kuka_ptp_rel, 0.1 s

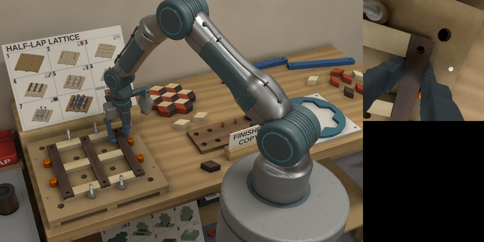R joints -28 52 93 -1 35 -152, 558 274 51, 0 -1 -100, 1 -100 1, 31. Torso joints 298. Base. Camera -657 631 1077, 72 -34 -60, -41 -91 2

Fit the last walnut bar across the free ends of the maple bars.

PTP_REL {A1 0.00, A2 0.09, A3 -0.05, A4 0.00, A5 -0.03, A6 0.00}
GRIP(0.1)
